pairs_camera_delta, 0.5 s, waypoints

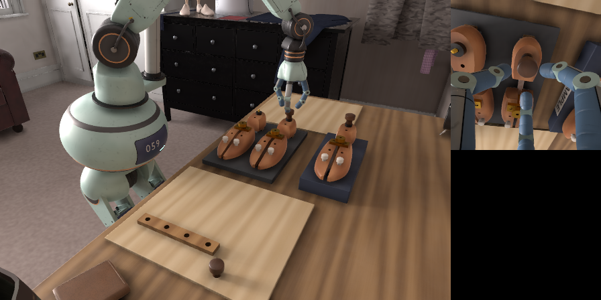R 212 -149 1089, 0 87 49, 65 37 -66, 42, tips 0 -29 147, 26 14 147, -25 15 146. Base. Camera 538, 0 -87 -49

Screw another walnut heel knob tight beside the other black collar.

position x=-60 y=+77 z=-132 rotation rx=+0.1 ry=-27.7 rz=-15.6 grip=+1 thumb thumb_x=+0 thumb_y=+1 thumb_z=-1 index index_x=+0 index_y=+1 index_z=+0 middle middle_x=+0 middle_y=+0 middle_z=+0 | base forward=+0 left=+0 turn_left=+0.0
